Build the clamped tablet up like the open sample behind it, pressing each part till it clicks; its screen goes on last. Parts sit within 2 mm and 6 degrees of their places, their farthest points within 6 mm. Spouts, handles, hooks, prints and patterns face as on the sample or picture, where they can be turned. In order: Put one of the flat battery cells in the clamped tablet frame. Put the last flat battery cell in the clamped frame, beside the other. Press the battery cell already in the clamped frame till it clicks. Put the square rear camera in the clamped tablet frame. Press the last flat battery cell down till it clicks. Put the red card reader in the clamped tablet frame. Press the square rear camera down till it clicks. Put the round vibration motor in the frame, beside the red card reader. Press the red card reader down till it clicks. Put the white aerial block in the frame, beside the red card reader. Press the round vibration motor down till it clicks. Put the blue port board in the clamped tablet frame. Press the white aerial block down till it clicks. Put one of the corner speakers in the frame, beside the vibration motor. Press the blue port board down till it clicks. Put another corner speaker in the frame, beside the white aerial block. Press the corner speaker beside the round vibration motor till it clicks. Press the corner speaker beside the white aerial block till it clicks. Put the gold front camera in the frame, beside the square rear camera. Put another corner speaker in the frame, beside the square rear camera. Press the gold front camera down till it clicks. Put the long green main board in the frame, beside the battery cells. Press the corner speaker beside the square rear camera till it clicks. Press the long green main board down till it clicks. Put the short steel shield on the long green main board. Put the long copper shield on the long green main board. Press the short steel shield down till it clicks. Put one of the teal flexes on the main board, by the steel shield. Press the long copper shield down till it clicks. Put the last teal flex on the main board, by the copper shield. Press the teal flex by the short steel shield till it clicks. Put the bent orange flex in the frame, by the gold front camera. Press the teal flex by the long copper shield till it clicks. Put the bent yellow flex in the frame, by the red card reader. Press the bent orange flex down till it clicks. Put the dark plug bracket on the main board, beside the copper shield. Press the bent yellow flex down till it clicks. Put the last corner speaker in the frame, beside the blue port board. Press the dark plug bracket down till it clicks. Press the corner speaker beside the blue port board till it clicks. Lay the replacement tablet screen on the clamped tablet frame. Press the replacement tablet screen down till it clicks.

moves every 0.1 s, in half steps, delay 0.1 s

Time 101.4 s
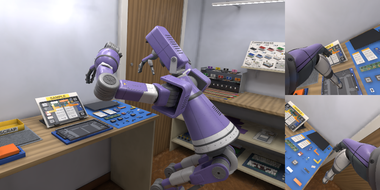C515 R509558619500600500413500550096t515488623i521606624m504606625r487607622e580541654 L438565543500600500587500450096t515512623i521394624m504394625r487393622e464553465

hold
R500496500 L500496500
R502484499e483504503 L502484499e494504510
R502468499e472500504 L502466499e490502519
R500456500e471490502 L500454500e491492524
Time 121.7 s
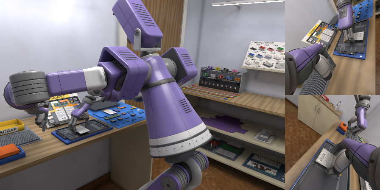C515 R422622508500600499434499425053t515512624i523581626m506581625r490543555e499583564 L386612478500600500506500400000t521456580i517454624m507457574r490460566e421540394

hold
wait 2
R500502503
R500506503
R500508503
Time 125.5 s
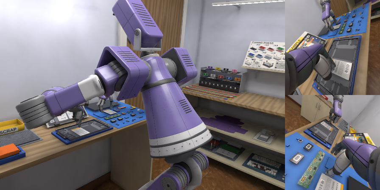C515 R445616579500600499433499425063t515508624i524586626m506586625r490540566e531571588 L420618507500600500505500400000t521456580i517454624m507457574r490460566e415564409

R507508574
R504504553
R501502526
hold
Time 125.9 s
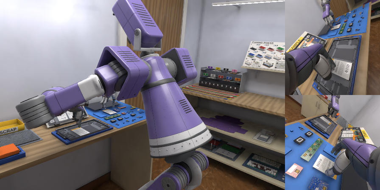C515 R447618595500600499433499425063t515508624i524586626m506586625r490540566e527569588 L420618507500600500505500400000t521456580i517454624m507457574r490460566e415564409

R500500500501502499500
hold
hold
R501510499 L500506500
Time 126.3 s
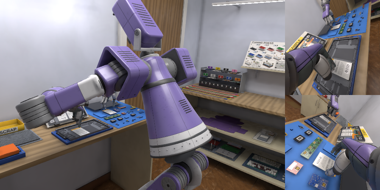C515 R447618596500600500433500426063t515508624i524586626m506586625r490540566e527568588 L420618507500600500505500400000t521456580i517454624m507457574r490460566e415564409

R501522499 L501514501500498500500
R501532499 L501520501
R501534499 L500522500
R501528499 L500518500499500499500
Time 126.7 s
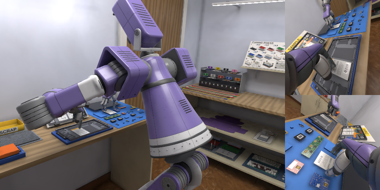C515 R447622596500600500433500426063t515508624i524586626m506586625r490540566e527570588 L421620508500600500505500400000t521456580i517454624m507457574r490460566e416565409

R500520500 L500512500
R500512500 L500506500
hold
hold
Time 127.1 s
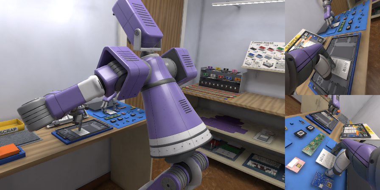C515 R447626596500600500433500426063t515508624i524586626m506586625r490540566e527572587 L420623508501600500505500400000t521456580i517454624m507457574r490460566e416566410

Rt500503500i500498500m500497500
Rt500505500i500496500m500495500
Ri500496500m500495500
Rt500504500i500496500m500495500
Rt500499500i500495500m500499500
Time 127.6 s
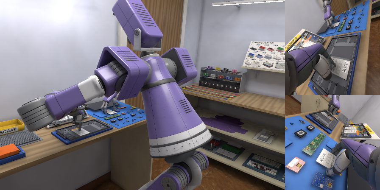C515 R447626596500600500433500426056t515511624i524583626m506582625r490540566e527572587 L420623508501600500505500400000t521456580i517454624m507457574r490460566e416566410

Rt500501500i500500499
Rt500506500i500499500m500498500r500500499
Rt501512499i500498500m500495499r500500497
Rt501513499i500495500m500494499
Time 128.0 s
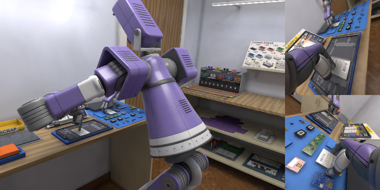C515 R447626596500600500433500426055t515511625i524582625m506582626r490540565e527572587 L420623508501600500505500400000t521456580i517454624m507457574r490460566e416566410

R500496500t501511499r500500497 L500504500
R500492500t500511499i499493500m500492499r500500497 L500508500
R500486500 L500512500
R500484500t500512499r500500497 L501514499
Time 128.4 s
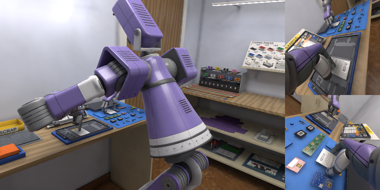C515 R447626596500600500433500426054t515513624i524581626m506581626r490540562e527572587 L420623508501600500505500400000t521456580i518454624m507457574r490460566e416566410

R500482500 L500518497
R497480500i500494499r500501497 L502522496
R497482500 L502524496
R497486500
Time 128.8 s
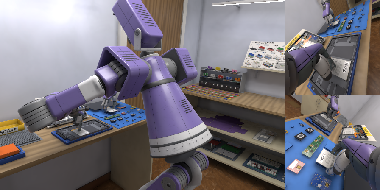C515 R447621596500600500433500426053t515512624i524581626m506581626r490541558e527570588 L420624508500600501505501400000t521456580i518456623m507457574r490460566e416567410

Rr500501499 Li499494502
L502524493i499493502
Li499492503
Rr500501499
Li498491503
Li499493502
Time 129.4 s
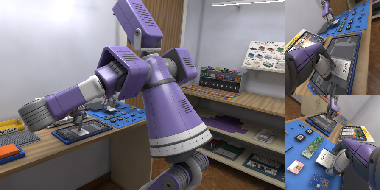C515 R447620596500600500433500426053t515512624i524581625m506581626r490542556e527570588 L420624508500600501505501400000t521457580i518456623m507457574r490460566e416567410

Li498492503
L502524493i498491503
hold
hold
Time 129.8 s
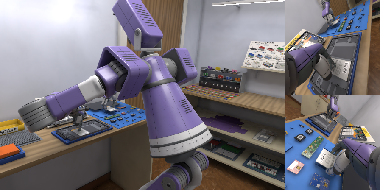C515 R447620596500600500433500426053t515512624i524581625m506581626r490543556e527570588 L420624509500600501505501400000t521456580i518456623m507457574r490460566e416567410

R497498481 L503512489i498490503
R494496460 L501498483494500500500i498489503
R494494433501500501500 L480480472i498489503
R495492410500500503500e524510500 L455464462i499492502
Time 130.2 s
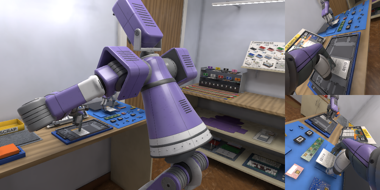C515 R446620592500600500433500426053t515512624i524580625m506581626r490543556e528571588 L421623507501600500505500400000t521456580i517451625m507457574r490460566e416566409

R493492391e519512497 L435462451i500501500
R489494386497498503500e507514493 L428476446i501505499
R484496383 L425484446i501505499
R479498387497500503500 L436488453
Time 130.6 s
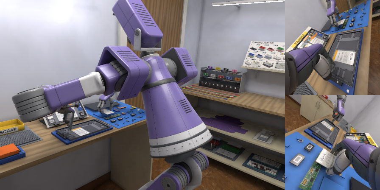C515 R445618571498600500433499426053t515512624i524580625m506581626r490543556e532573587 L409617497501600499505499400000t521456580i517449625m507457574r490460566e417554402

R474498387 L451490463
R472500385 L465494473
R471500387497500503500 L482498486i500499500
R472502391 L493500495
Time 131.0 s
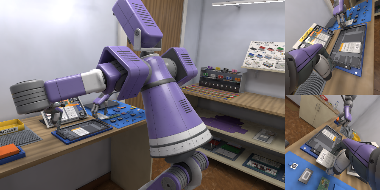C515 R440618548497600499433498426053t515512624i524580625m506581626r490543556e526578583 L398615489501600499505499400000t521456580i518453624m507457574r490460566e419547398

R473504395 L500500500
R475508407500500503500 Li499498501
R484516428 Li499498501
R491520454
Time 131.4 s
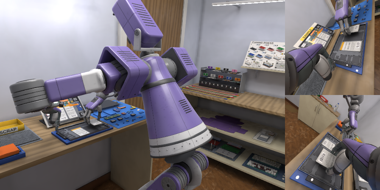C515 R434619526496600498433496426053t515512624i524580625m506581626r490543556e517582577 L397615489501600499506499400000t521456580i518454624m507457574r490460566e419547398

R497516479
R497508494
hold
hold
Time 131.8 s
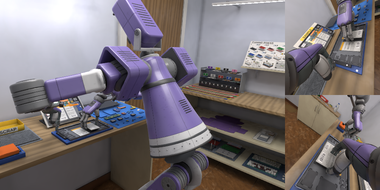C515 R433622520495600498433495426053t515512624i524580625m506581626r490543556e514585573 L397615489501600499506499400000t521456580i517453624m507457574r490460566e419547398

hold
hold
hold
R503500500t502513499m500493498
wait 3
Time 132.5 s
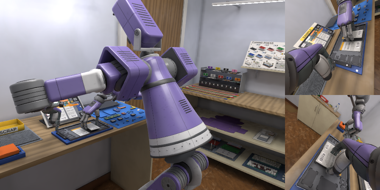C515 R433622520495600498433495426053t516512625i524580625m506580625r490543556e515585574 L397615489501600499506499400000t521456580i517453624m507457574r490460566e419547398

R499502499499498499500
R497506497497498497500
R499508499497498497500t499513499
R500508500t499510499i499496500m500495499
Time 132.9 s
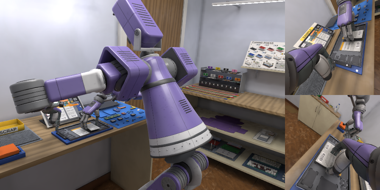C515 R433622520496600497434495425053t516512625i524580625m506580625r490543556e514585573 L397615489501600499506499400000t521456580i517453624m507457574r490460566e419547398

Rt500503500i500499500m500498500
Rt501500500i500501500m500501500
Rt501499500i500501500m500501500
Rt500498500i500502500m500502500
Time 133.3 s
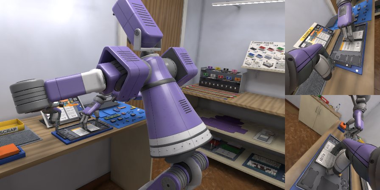C515 R433623520497600496434495425055t516511625i524581625m507581625r490543556e514585573 L397615489501600499506499400000t521456580i517453624m507457574r490460566e419547398

Rt500498500i500503500m500502500
Rt500497500m500502500
Rt500498500
Rt500499500m500502500
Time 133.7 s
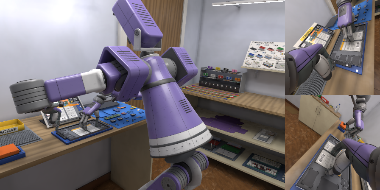C515 R433623520497600496434495425060t516509625i524584625m507583625r490543556e514585573 L397615489501600499506499400000t521456580i517453624m507457574r490460566e419547398

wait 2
R500482500m500502500
R500468500
R499472501t500501500r500499503
Rr500498506
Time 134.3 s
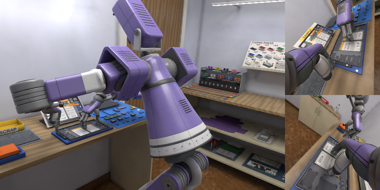C515 R433620520497600496434495425062t516508625i524585625m507585625r490543556e514584574 L397615489501600499506499400000t521456580i517453624m507457574r490460566e419547398

R500498500t499501500r500497507
Rr500499506
hold
Rt500498500i499503500m499495499r500500502
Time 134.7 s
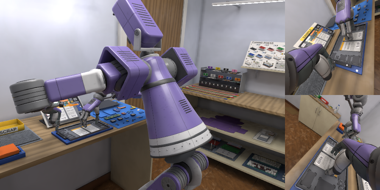C515 R433619520497600496434495425061t515508625i524585625m507585625r490540563e513584574 L397615489501600499506499400000t521456580i517453624m507457574r490460566e419547398

Rt500492501i497510501m498479490
Rt500485500i494517500m499465472r500500501
Rt500483498i493517498m500467457
Rt500488497m502481465r500500501
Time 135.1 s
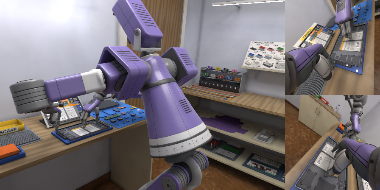C515 R433619520497600496434495425064t515500625i521596626m504563613r490540565e513584574 L397615489501600499506499400000t521456580i517453624m507457574r490460566e419547398

Rt500493498m501494482
Rm500498493
Rm500500495
Rm500500496
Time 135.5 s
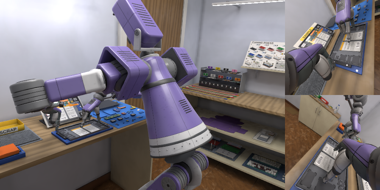C515 R433619520497600496434495425071t515488623i516605624m506544579r490540566e513584574 L397615489501600499506499400000t521456580i517453624m507457574r490460566e419547398

hold
Rt500505501i499499500
R500498500t500513502i499494502
R500494500t500515501i499489501e495490507
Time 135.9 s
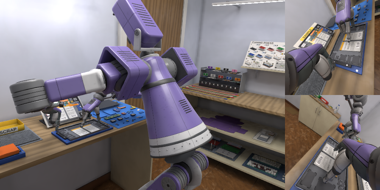C515 R433619520497600496434495425068t515490623i515603625m506544575r490540566e513584574 L397615489501600499506499400000t521456580i517453624m507457574r490460566e419547398

R501490501t500514496i500489500e497488508
R505488506t500512489i500491496e502492509
R512490508t500512483i500490489
R516494512t501509487i501488483
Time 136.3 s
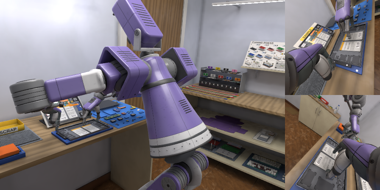C515 R433617520497600496434495425044t515508620i515590625m506544575r490540566e513582575 L397615489501600499506499400000t521456580i517453624m507457574r490460566e419547398

R520498517501500499500t501511492i501489486
R524502518t501511497i501490493
R526504520t501511499i501490498 L508502509
R530504521t501505500i501495500 L520502520
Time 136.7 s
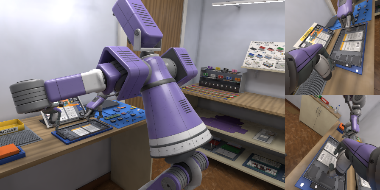C515 R438616524497600497434496425020t517523607i516573608m506544575r490540566e517582578 L397615489501600499506499400000t521456580i517453624m507457574r490460566e419547397

R531506523501498499500t499498499i500499499m500500499r500500499 L539502535
R531508523t499495500i500497500r499500500 L554504548
R530508524t500500499i500495500r500500501 L566506559
R530506524t501503500r500500501 L569506562e486552542
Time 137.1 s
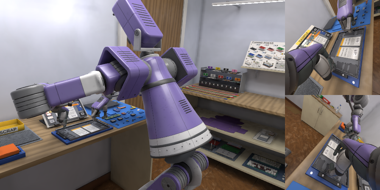C515 R444618529498600498434497425018t516523606i517568608m506544574r490540566e524581580 L406616497501600499505499400000t521456580i517453624m507457574r490460566e417552401

R530506524500500497500t501504500i500498500m500500501 L572506565e486556550
R531506523t500501501 L574506568501500501500
R530506521t500501500i501497499m500500499r500500499 L570506563
R528506523t500501500i500499500m500500501 L566506559
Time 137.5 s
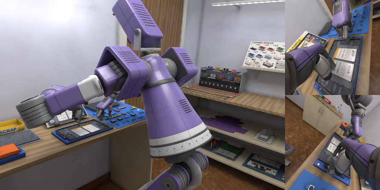C515 R451619534499600498434498425013t517527607i517566608m506543574r490540567e531580583 L421617510500600499505499400000t521456580i517453624m507457574r490460566e415564411

R530508524t500501499i500498499m501500500 L554504548501500499500
R531508523501500499500t500502500i499501500m500500501 L536502535
R530506521i500501500 L522502518
R528506523
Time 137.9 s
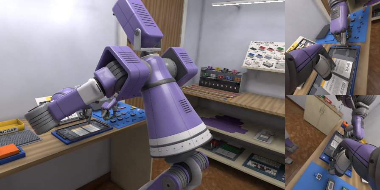C515 R457620538499600499434498424010t517528606i518564607m506543574r490540566e539579584 L431618519500600500506500400000t521456580i517453624m507457574r490460566e415574422

R527506521501498499500
R526506520
R523504517
R519504515
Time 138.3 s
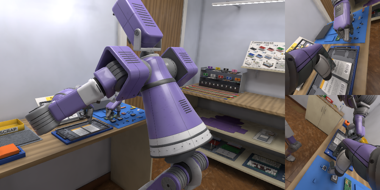C515 R462622543500600499435499424010t517529606i518565607m506543574r490540566e545577586 L431618520500600500506500400000t521456580i517453624m507457574r490460566e415576423

R516504512
R512504511
R509502508
R508502506
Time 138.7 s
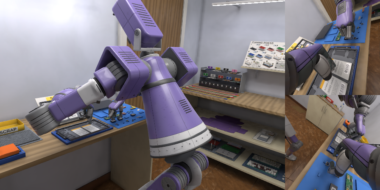C515 R465622545500600499435499424010t517529606i518565607m506543574r490540566e549576586 L431618520500600500505500400000t521456580i517453624m507457574r490460566e415575423

R507502505
hold
hold
hold
R499508501501500499500 L500506500
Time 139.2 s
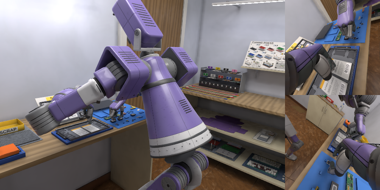C515 R467623546500600499435499424010t517529606i518565607m506543574r490540566e551575586 L431618520500600500505500400000t521456580i517453624m507457574r490460566e415575423

R499520501 L501514501
R499530499501502499500 L501520501
R500532500 L500520500
R500528500 L500518500
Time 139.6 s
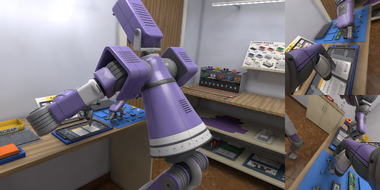C515 R466627546501600500435501424010t517529606i518565607m506543574r490540566e550577586 L432621520500600500505500400000t521456580i517453624m507457574r490460566e415576423

R500520500 L500512500
L500506500
R500504500
hold
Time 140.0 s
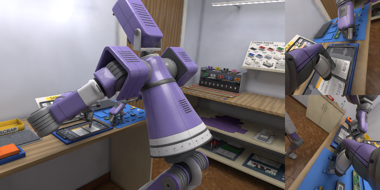C515 R466630546501600500434501424010t517529606i518565607m506543574r490540566e551578585 L432623520500600500505500400000t521456580i517453624m507457574r490460566e416577422

Rt500502500i500498500
Rt500505500i500495500
hold
Ri500495500
Ri501495500
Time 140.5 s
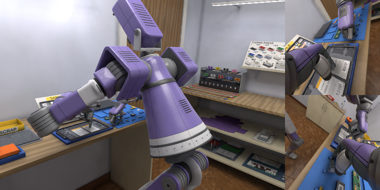C515 R466630546501600500434501424004t517533606i518561608m506543574r490540566e551578585 L432623520500600500505500400000t521456580i517453624m507457574r490460566e416577422

Rt501501500i501495500
Rt500498500i500499500
Rt500501498i500498498m500500499r500500499
Rm500500497r500500497 L500502500
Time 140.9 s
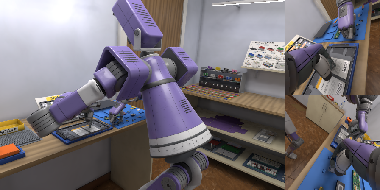C515 R466630546501600500434501424003t517533607i518558608m506543574r490540566e551578585 L432623520500600500505500400000t521456580i517453624m507457574r490460566e416577422

R500496500t501503499i501497499 L500504500
R500492500m500500497r500500497 L500508500
R500488500m500500497r500500497 L500512500
R500484500t500503499i500496498m500500497 L501516499500502500500
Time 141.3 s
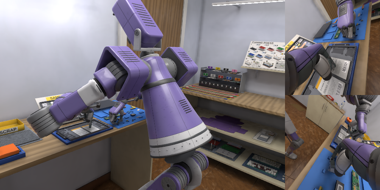C515 R466629546501600500434501425002t518533606i519558608m506543571r490540562e551578585 L431623520500600500505500400000t521456580i518454624m507457574r490460566e416578422

R500482500m500500497r500501498 L501520499
R500480500 L500524497
R500484500 L502524496
R499488501 L502526493
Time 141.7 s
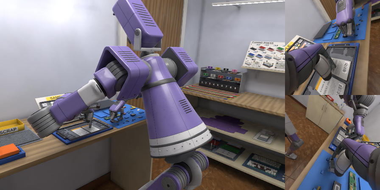C515 R467626546500600500434501424002t518533607i518558608m506543567r490541560e551577585 L431624521500600502505502400000t521456580i518457623m507457574r490460566e416578422

hold
R499496501 L502526493i499495502
Li499494502
Li499493502
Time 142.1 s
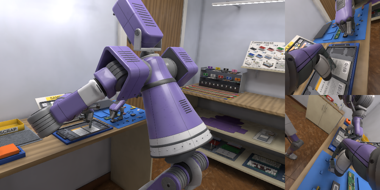C515 R467624546500600500434501425002t518533607i518558608m506543567r490541560e551576586 L431624521500600502505502400000t521457580i518457623m507457574r490460566e417578422

Li498490503
Li498491503
R497500500
Li498491504
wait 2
